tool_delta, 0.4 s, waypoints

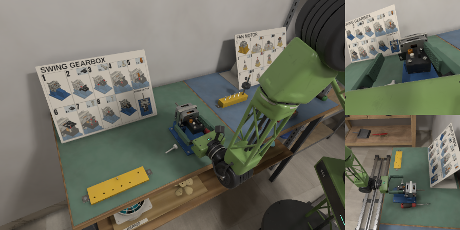R 111 565 578, -54 0 84, 84 0 54, 104. Base. Camera 680, 5 67 74, 100 -8 0

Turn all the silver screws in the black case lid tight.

R500497515500500500500
